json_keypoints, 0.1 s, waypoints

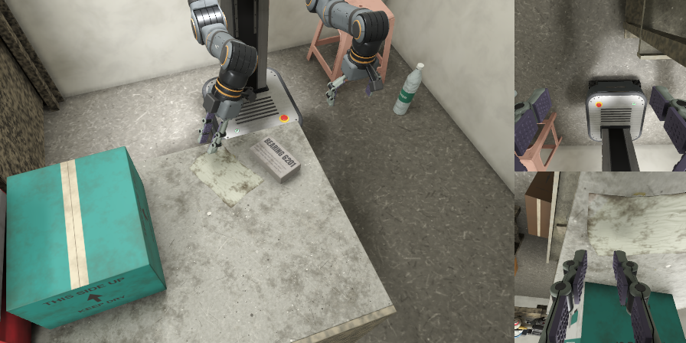R 627 -314 840, 17 -44 -88, 94 35 0, 30. L 597 96 828, 0 0 -100, 0 -100 0, 106. Camera 1212 -388 1590, -52 18 -84, 32 95 1
{"right": {"points": [607.5, -261.2, 946.5, 603.8, -322.5, 840.4, 651.1, -305.0, 840.6]}, "left": {"points": [596.9, 96.0, 948.4, 596.7, 33.2, 828.3, 596.6, 159.2, 828.5]}}

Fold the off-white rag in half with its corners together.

{"right": {"points": [607.4, -258.0, 945.6, 612.7, -320.2, 840.1, 657.1, -296.3, 840.3]}, "left": {"points": [596.9, 96.1, 947.9, 596.8, 33.2, 827.9, 596.8, 159.2, 828.0]}}
